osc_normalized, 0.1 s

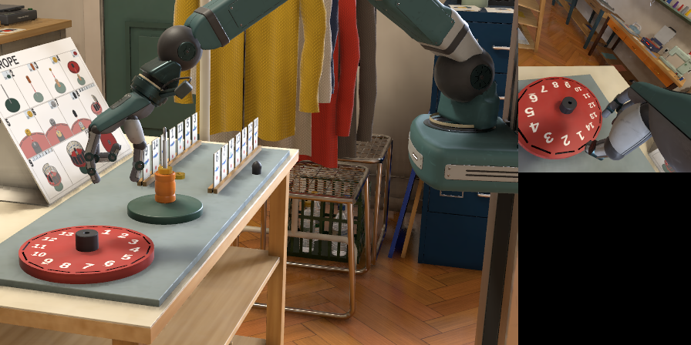R 675 334 127, -3 12 -99, 95 30 1, 30, tips 15 15 125, 15 78 125, 6 43 74. Camera 363 1689 541, 5 -96 -28, -100 -6 2

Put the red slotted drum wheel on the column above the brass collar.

[0.046, 0.125, -0.040, 0.003, 0.007, 0.028, 0.37, 0.000, 0.000, 0.000, 0.000, 0.000, 0.000, 0.000, 0.000, 0.000]
